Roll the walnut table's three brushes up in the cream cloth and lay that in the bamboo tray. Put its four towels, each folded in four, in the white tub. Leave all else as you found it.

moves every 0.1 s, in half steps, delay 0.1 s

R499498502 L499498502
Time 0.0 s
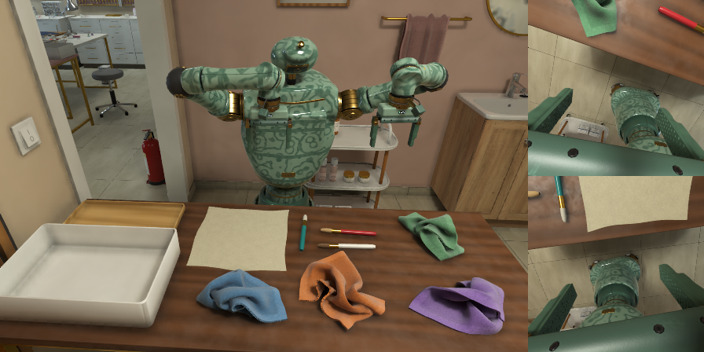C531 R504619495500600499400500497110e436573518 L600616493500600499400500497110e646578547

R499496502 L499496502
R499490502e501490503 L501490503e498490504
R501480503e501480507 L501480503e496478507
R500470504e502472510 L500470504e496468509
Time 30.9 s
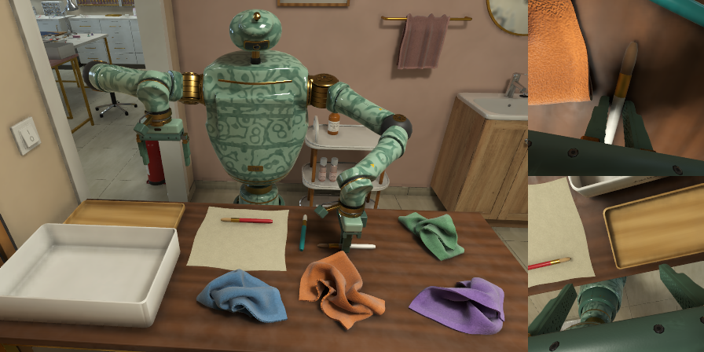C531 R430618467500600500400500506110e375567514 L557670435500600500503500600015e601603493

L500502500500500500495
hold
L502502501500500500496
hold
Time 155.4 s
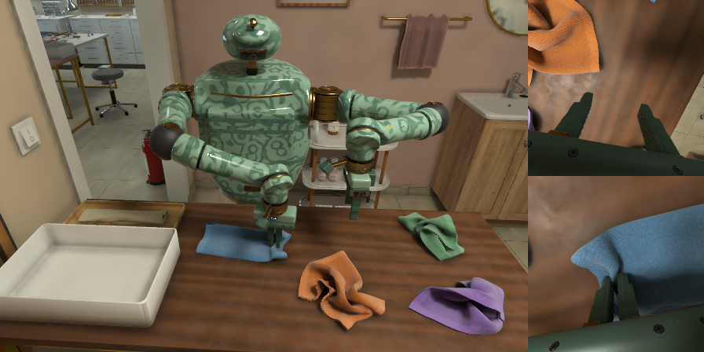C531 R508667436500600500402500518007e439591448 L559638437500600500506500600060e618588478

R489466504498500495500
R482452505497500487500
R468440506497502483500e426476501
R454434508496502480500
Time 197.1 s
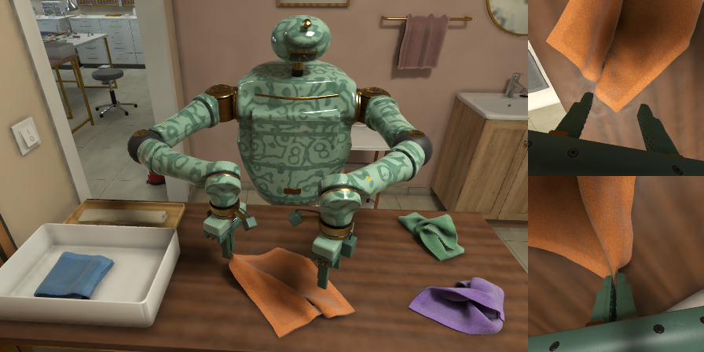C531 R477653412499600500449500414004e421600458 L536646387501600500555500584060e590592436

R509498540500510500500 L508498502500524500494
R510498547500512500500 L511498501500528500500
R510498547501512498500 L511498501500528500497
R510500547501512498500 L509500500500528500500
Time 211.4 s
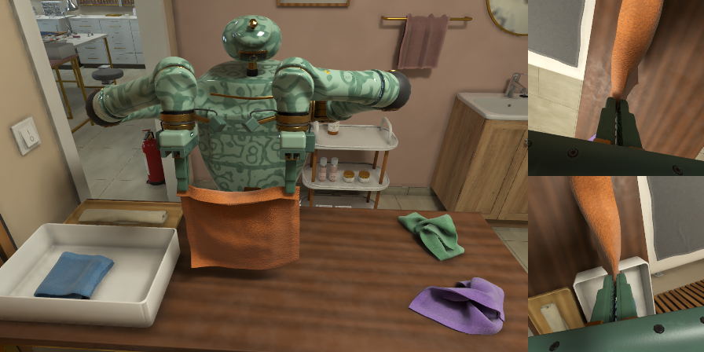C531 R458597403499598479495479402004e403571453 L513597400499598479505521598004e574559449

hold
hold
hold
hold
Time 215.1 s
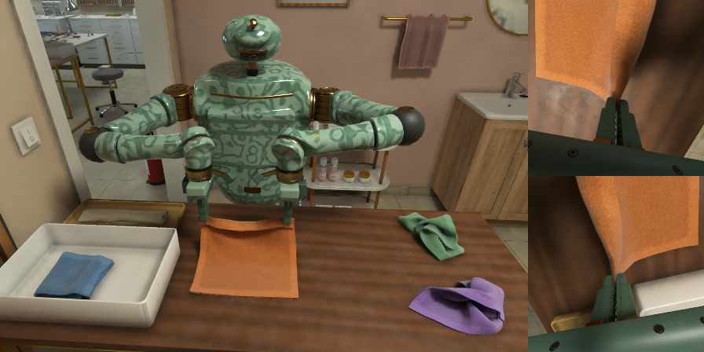C531 R459644437500600495494495400004e389598457 L515644434499600494506506600004e587581448

R502498452484500501500e509514495 L503498453487500500500
R502502436477500502500e512524495 L502502436479500503500
R502508432472500502500 L501508434472500502500
R501516431470500503500 L502516432470498501500
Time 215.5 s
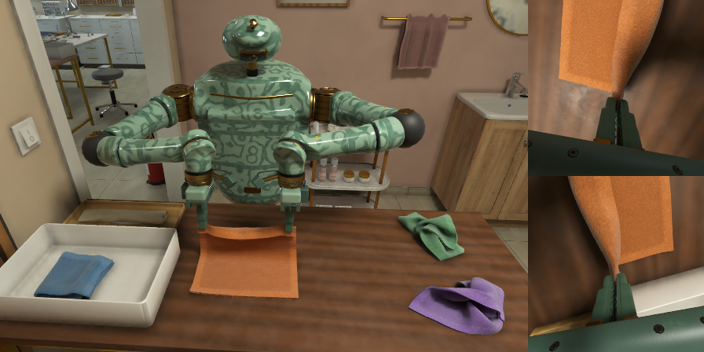C531 R460645424499598481495481402004e392602456 L516645422499598480506520598004e587583447

R500524433470500503500 L501524431470500503500
R499532435470500501500 L499532435470500503500
R496538440470500501500 L498538441470500503500
R495544446472500502500 L496544449474500503500
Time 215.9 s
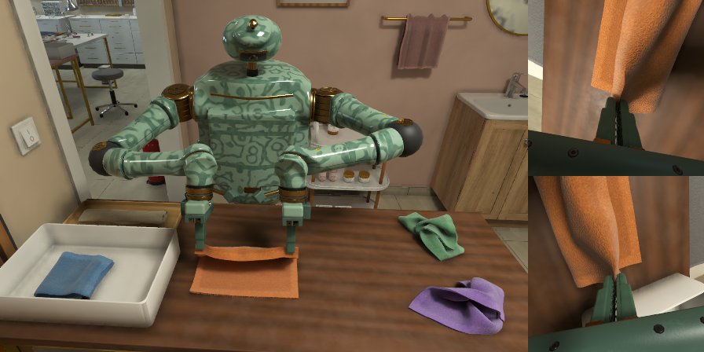C531 R460652411498592461495461408004e394611457 L516652408498592461505539592004e587591447

R496548454477498502500 L495548455479500503500
R498544463481498502500 L497544465484500501500
R499536475487500500500 L497538474487500500500e494524499
R500528491 L498530490
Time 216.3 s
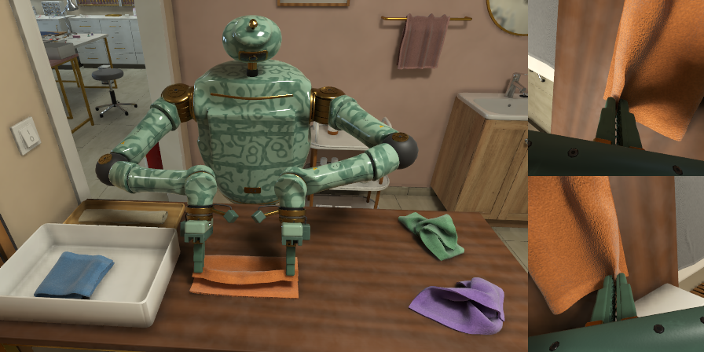C531 R459661402497586450496450414004e395619460 L516661399498587450505550586004e586598446

R501522503 L498522504
R499514506 L502512505
L501504503
hold
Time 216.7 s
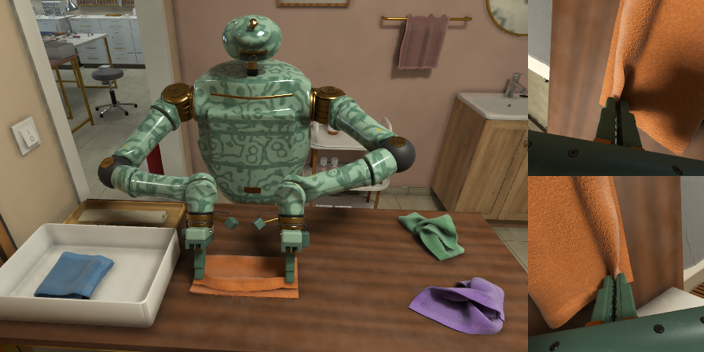C531 R459664403497586449495449414004e395621461 L516664400497586449505551586004e585600446

R500498500497500501500 L499498502497500501500
hold
hold
R501496503504500500514 L499496502504500500514
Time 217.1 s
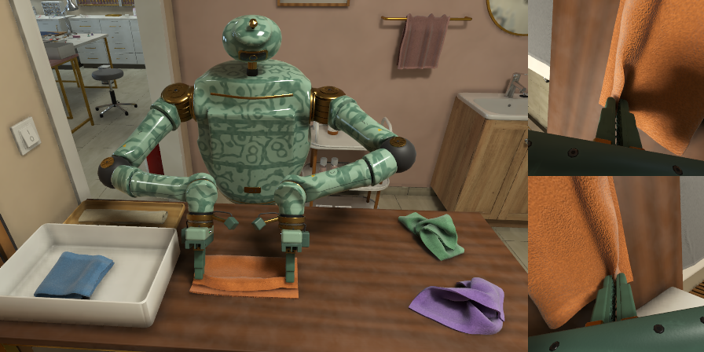C531 R459664402497586448496448415004e395621461 L516664400497586448504552586004e585600446

R502492505509500500528 L499492502509500500528
R501488507512500499500 L500488504512500499500
R500486509516500499504 L501486507516500499504
R500478509519500498500 L502478510519500498500
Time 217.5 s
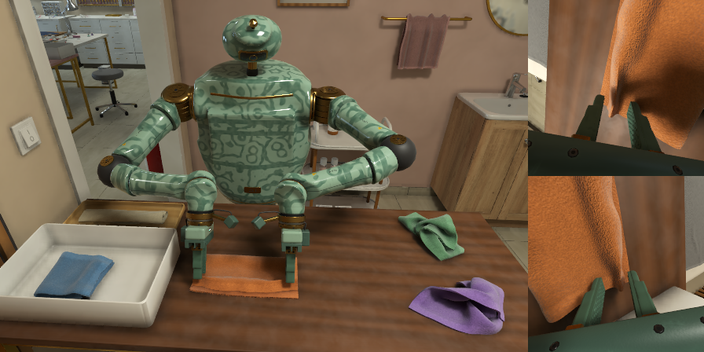C531 R459662404497590456495456410036e396619459 L516662401497590456504544590036e585598446

R502472510521500497504 L501472512521500499504
R503468513521500497500 L500470513521500497500
R500464513523500498505 L505464513523500498505
R492450516528500498500 L524448514528500498500
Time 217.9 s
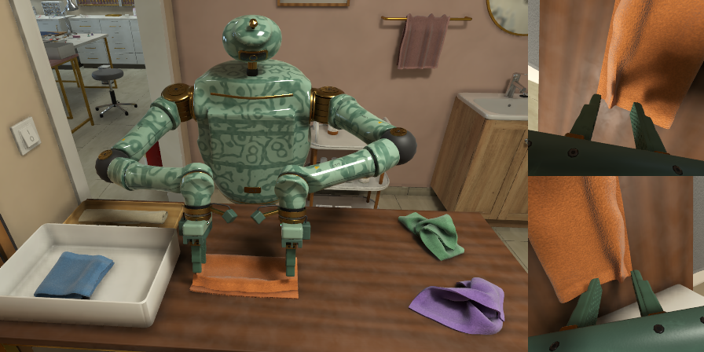C531 R459656406499596471495471404045e397612456 L516656403498596471505529596045e584592445

R488432521534500499505 L544432515533500496505
R486422524537500498500 L554424518537500498500
R485426522535500497500 L549426518537500498500
R489452513523500498500 L532452511523500498500
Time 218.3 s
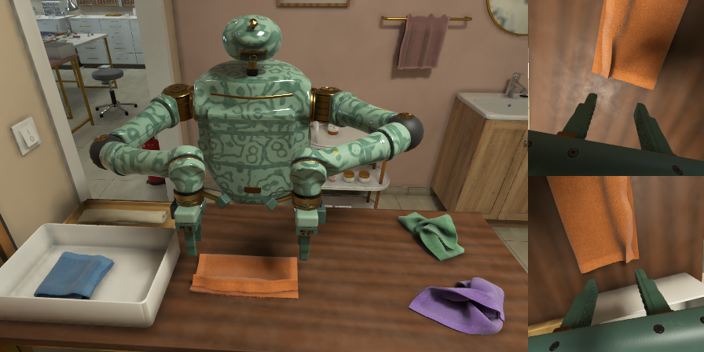C531 R456641410500600496495496400050e397598453 L526641407499600496505504600050e588582448

hold
L502498501
hold
R504500502500502500500 L505498503500500500512
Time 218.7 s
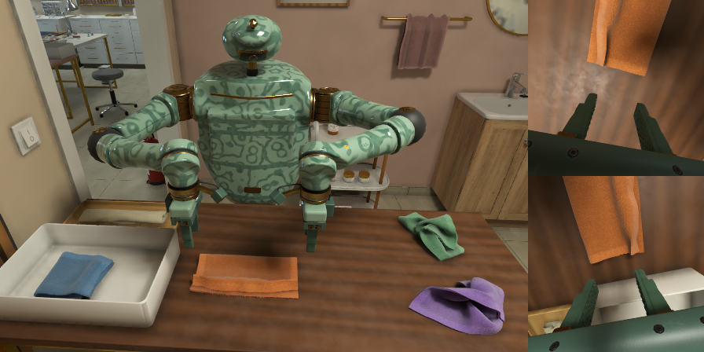C531 R456639411500600500495500400050e398596453 L527639407500600500505500600050e588581448

R515502501500514500500 L530496506
R530504499500528500500 L556492508500500500524
R537506498499534502500 L571490510
R538506499499534502500e529500487 L573490511500500500512
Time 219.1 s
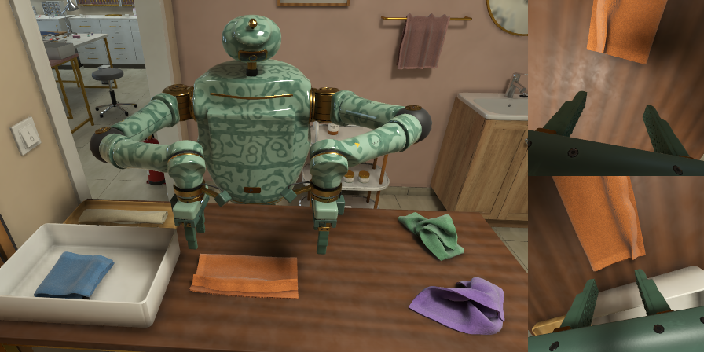C531 R461640411500600500478500402050e402595451 L537638409499600500506500600076e596581453

R536506500500532500500 L571490510
R536508500501532498500 L569490510501500498513
R537506498500534500500 L569490510
R535506497500534500500 L564492511
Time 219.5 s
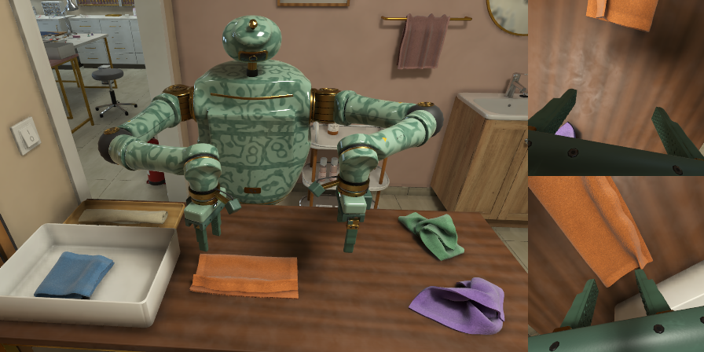C531 R469642410500600500455500411050e408594449 L552636411500600500505500600101e606582461

R537506498500534500500 L541494507
R536506500500534500497 L514498503
R534506499498532499500
R535506497498532499500
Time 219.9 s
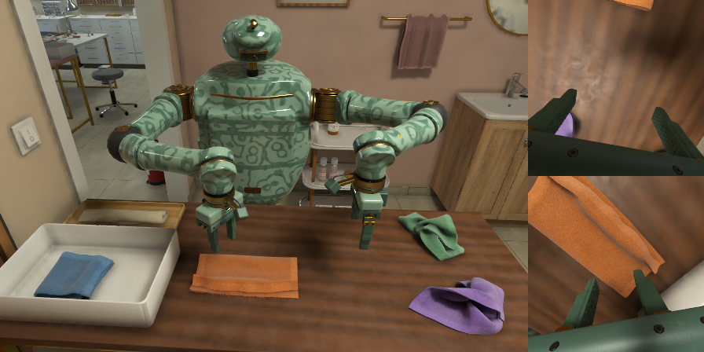C531 R477643410500600500434500425047e415593447 L557635412500600500505500600101e609582464

R537506498500534500500
R536506500500534500500
R536506500500534500500
R537508498500532500500
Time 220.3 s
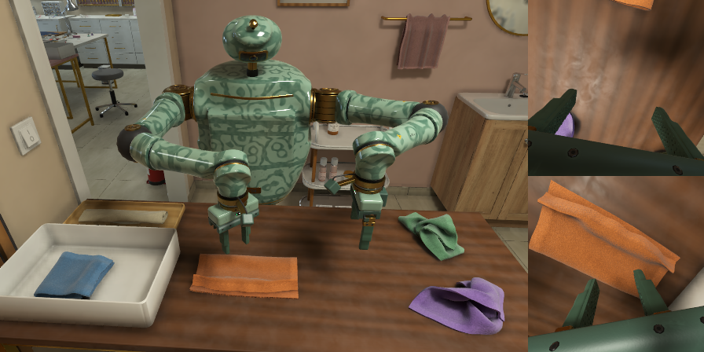C531 R484645410500600500417500444047e422591446 L557635412500600500505500600101e608582463

R537506498500532500500
R537508498500532500500
R541514498498532499500
R548524497498530499500
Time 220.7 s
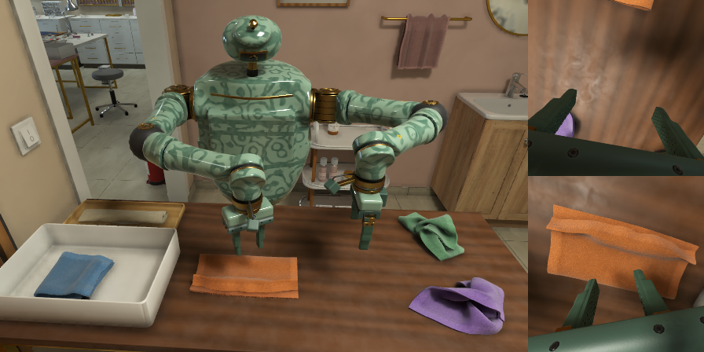C531 R493647409500600500406500466047e430591445 L557635412500600500505500600101e608582463

R552528499500528500500
R552528499500528500500
R552528499500530500500
R553528497498530499500
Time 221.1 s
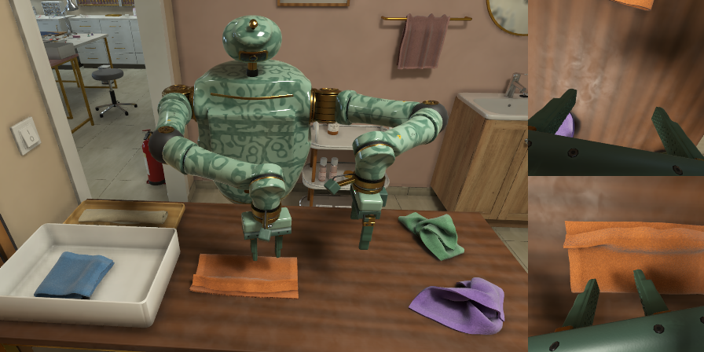C531 R504654408499600501401500487047e443594446 L557635412500600500505500600101e608582463

R553528497498528499500
R548530497500526500500
R530538499500516500500
R511546501498506499500
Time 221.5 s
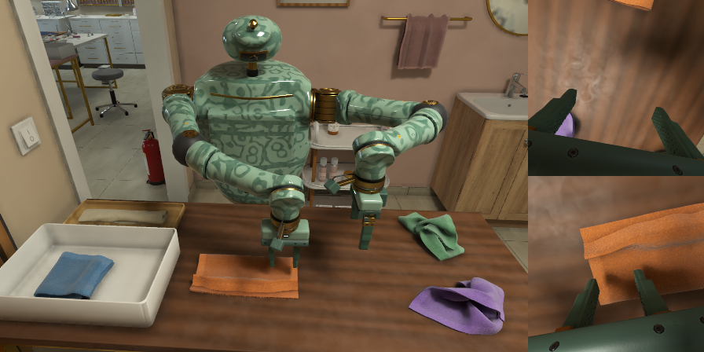C531 R514661408499600501400499505047e455598449 L558635412500600500505500600101e608582463

R499542502
R497530501
R500514500
hold
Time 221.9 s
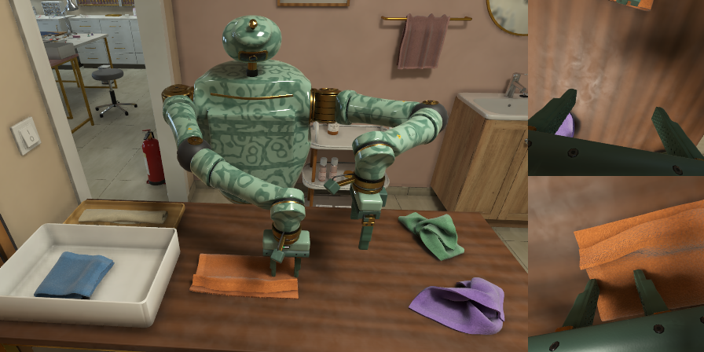C531 R513667408500600500400500505047e455602450 L557635412500600500505500600101e608582463

R499500502500500500497
R499502502500500500509
hold
hold
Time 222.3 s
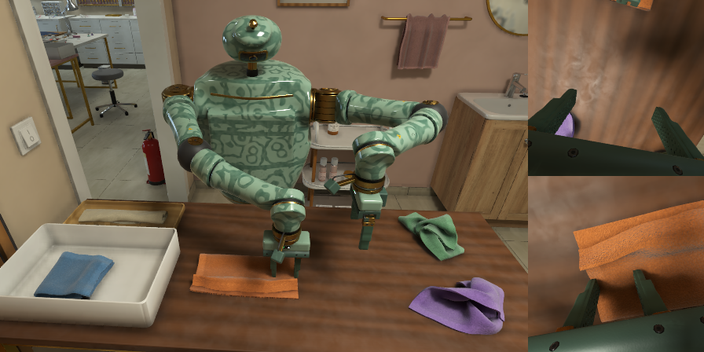C531 R513667408500600500400500505045e455602450 L557635412500600500505500600101e608582463

hold
R499500502500500500493
R497500501
R496500500500500500493
R493500501
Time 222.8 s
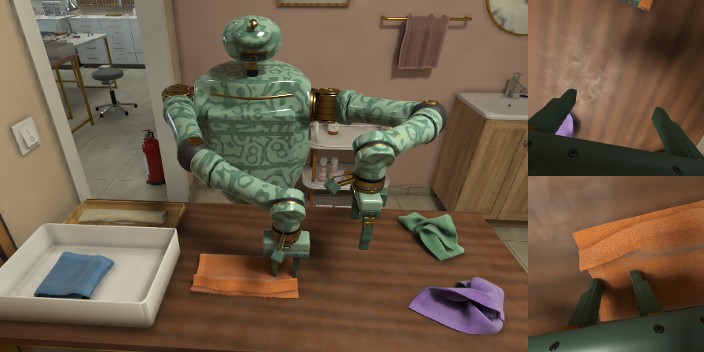C531 R513667408500600500400500505032e455602450 L557635412500600500505500600101e608582463

R493500501500500500493
R493502501
R495502502500500500493
R495500502
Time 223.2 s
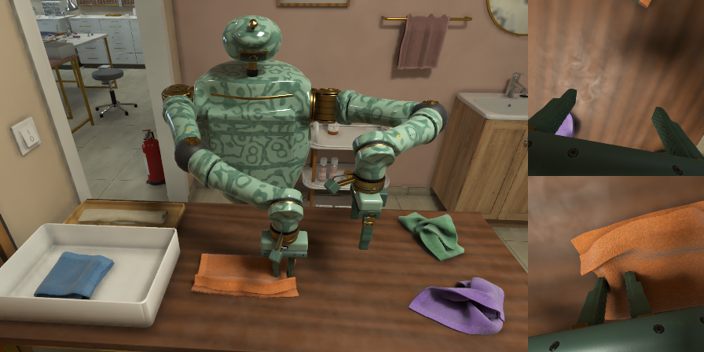C531 R512667408500600500400500505018e453602449 L557635412500600500505500600101e608582463

R495500502500500500493
R495502502
R495500502500500500495
R495500502
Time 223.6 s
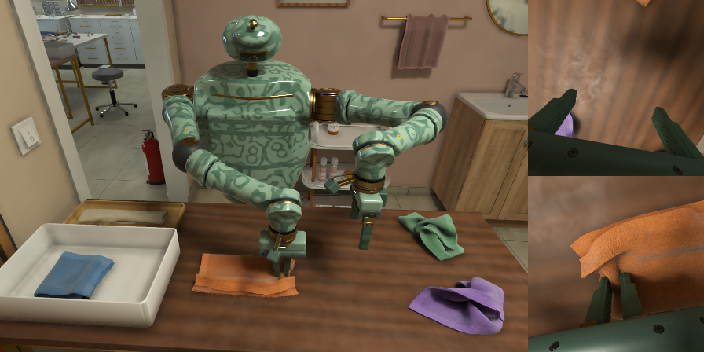C531 R511667408500600500400500505011e452602449 L557635412500600500505500600101e608582463

R496500500
hold
R498502499500500500496
hold
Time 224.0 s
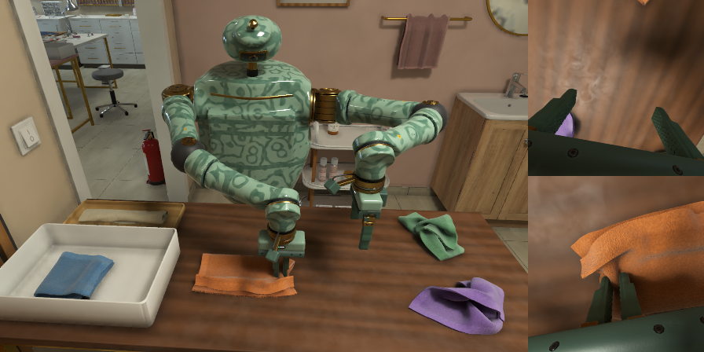C531 R511667408500600500400500506010e451602449 L557635412500600500505500600101e608582463

R499500502
hold
hold
hold
R497486501 L496494503499500506500
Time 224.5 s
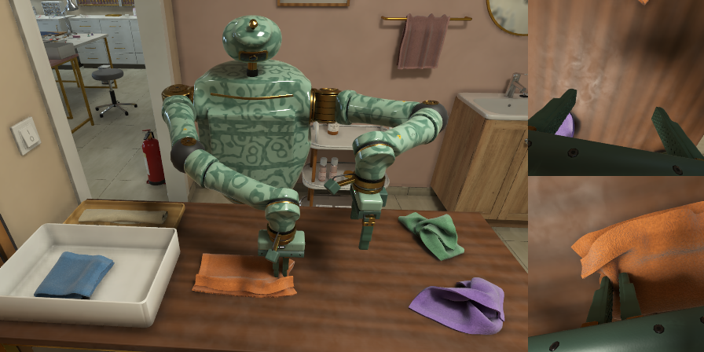C531 R510667408500600500400500505010e451602448 L557635412500600500505500600101e608582463

R493470501 L492490503501498512500
R486458502 L489488504502498514500
R479454501 L487488505502498514500
R478452500 L487488503502498514500
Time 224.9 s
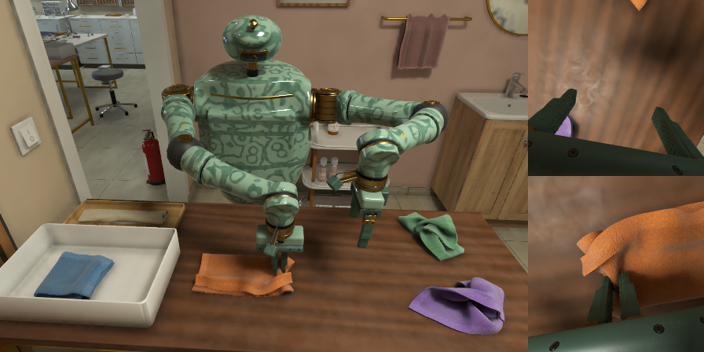C531 R508661408500600499400500505010e447597447 L556633412492600500504500600101e610583465

R478452500 L489490504502498514500
R477452502 L489490504502498514500
R474452503 L488488505502500514500
R466444501 L489488504500500513500
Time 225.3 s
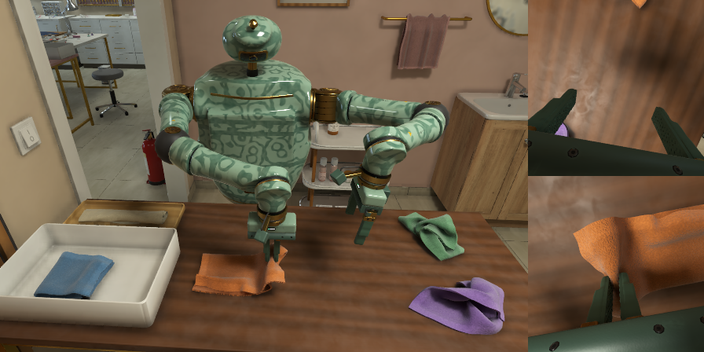C531 R503651408500600499400500505010e441591446 L553631413481598502503499600101e611584466

R455436500 L489488504500498513500
R451432500 L489488504502498514500
R448432501 L489488504502498514500
R451432500 L487488503502498514500
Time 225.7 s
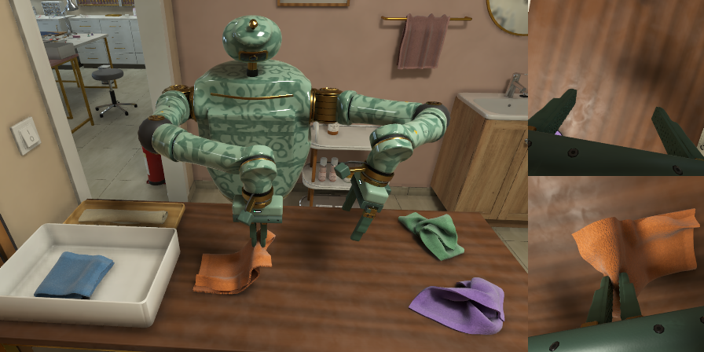C531 R494637408500600499400500505010e431582446 L551629413471596502502499600101e613585468

R451432500 L488488505502498514500
R451432500 L489488504502498514500
R450434502 L489488504502498514500
R453440499499500502500 L489488504502500514500
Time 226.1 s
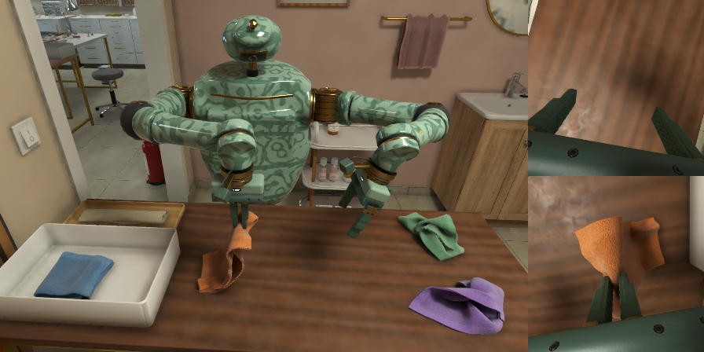C531 R483623408500600500400500506010e422573448 L549626414461592503501498600101e614586469

R456446498497500501500 L489488504502498514500
R459450498496500500500 L489488504500498513500
R459450498496500500500 L489486504500498513500
R459450498495500502500 L489486504502498514500
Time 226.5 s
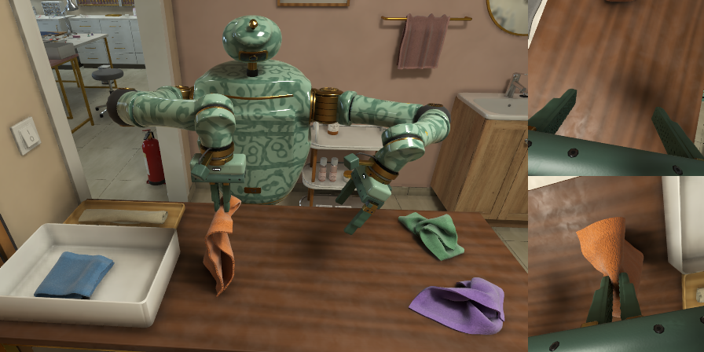C531 R474612407500600497400500506010e415567451 L546624414452588503500497600101e615587471

R459450498 L489488504502498514500
R459450498496500500500 L489488504502500514500
R459450498496500500500 L489486504502500514500
R460456496 L489486504502498514500e505500507
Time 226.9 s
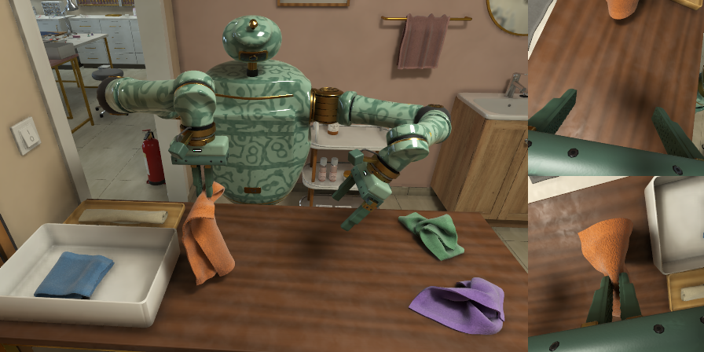C531 R465601406500600494400501506010e410561454 L544621414443582504500496600101e616588472

R460462496497500501500 L491488505502498514500e506498510
R459464493497500501500 L492488503502498514500
R461466494497500501500 L490486502501498512500
R475480497 L493492501501498507500
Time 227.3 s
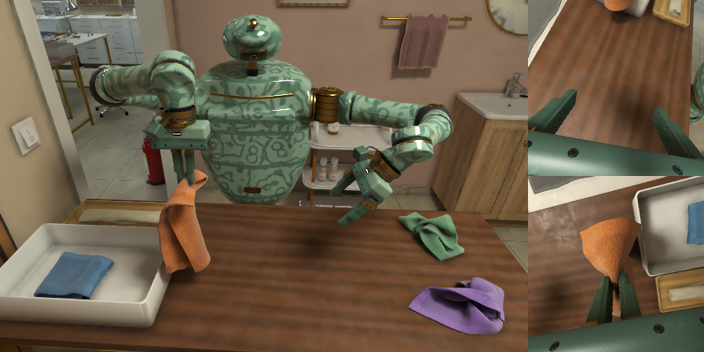C531 R458594405500600492400501505010e407559457 L542619415436576504499495600101e617588473

hold
hold
hold
hold
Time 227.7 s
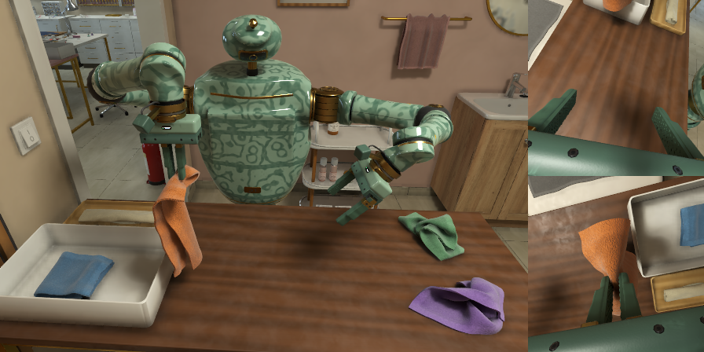C531 R455591404500600492400500506010e406558458 L542618415433574503498494600101e617588474

hold
L498500504
hold
hold
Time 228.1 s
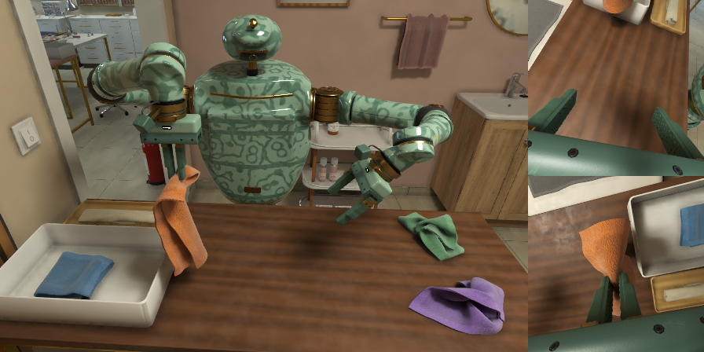C531 R455591404500600491400500506010e406558458 L541618415433574503499494600101e617588474

hold
hold
hold
hold
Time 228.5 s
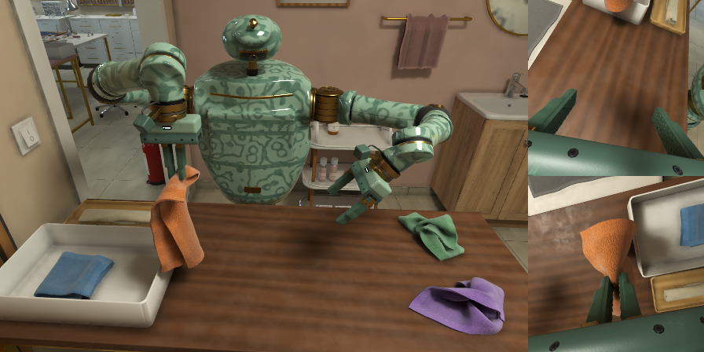C531 R455591404500600492400500506010e406558458 L541618415433574503499494600101e617588474

hold
hold
hold
hold
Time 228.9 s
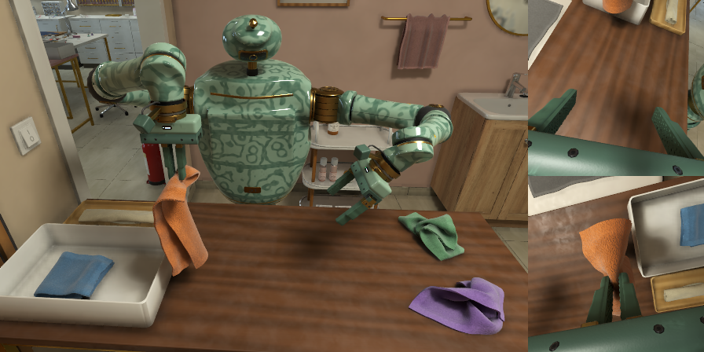C531 R455591404500600492400500506010e406558458 L541618415433574503499494600101e617588474

hold
hold
hold
hold
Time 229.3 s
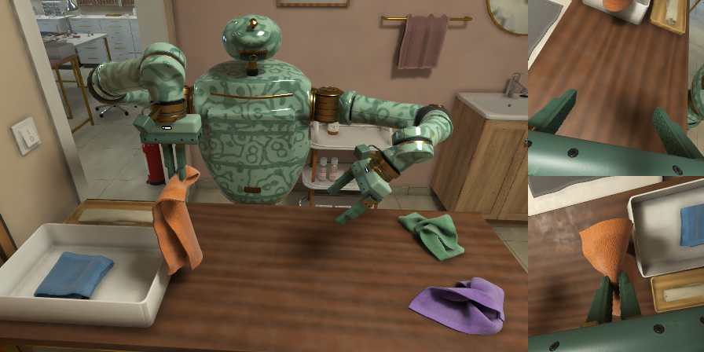C531 R455591404500600492400500506010e406558458 L541618415433574503499494600101e617588474

hold
hold
hold
hold
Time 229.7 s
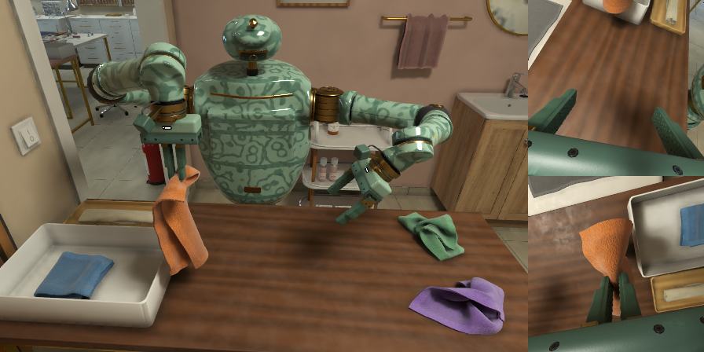C531 R455591404500600491400500506010e406558458 L541618415433574503499494600101e617588474

hold
hold
hold
hold
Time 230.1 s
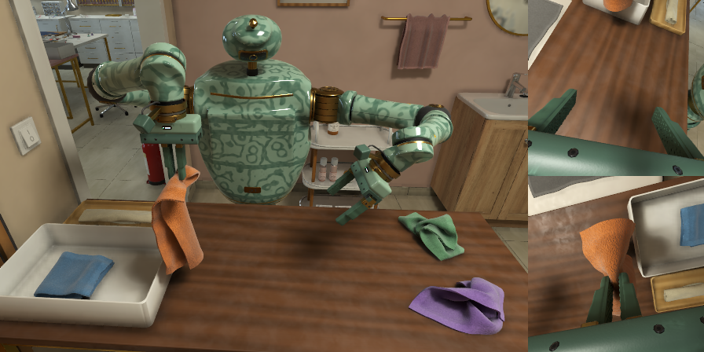C531 R455591404500600492400500506010e406558458 L541618415433574503499494600101e617588474

hold
hold
hold
hold
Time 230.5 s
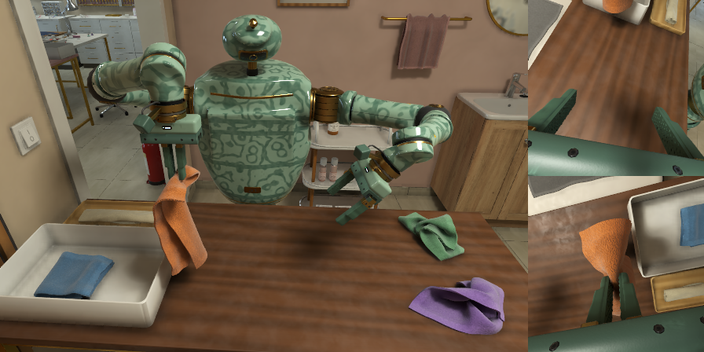C531 R455591404500600492400500506010e406558458 L541618415433574503499494600101e617588474

hold
hold
hold
hold
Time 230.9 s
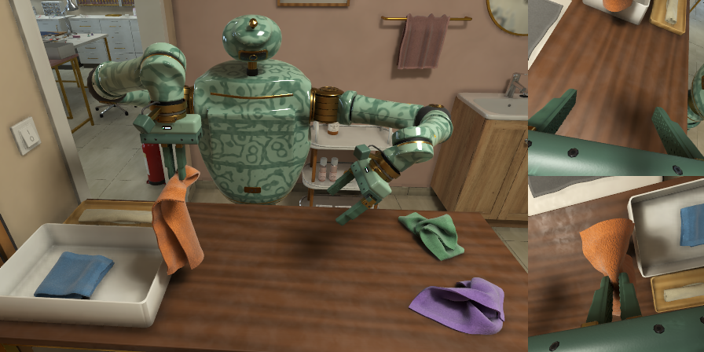C531 R455591404500600492400500506010e406558458 L541618415433574503499494600101e617588474

hold
hold
hold
R484498505499484502500
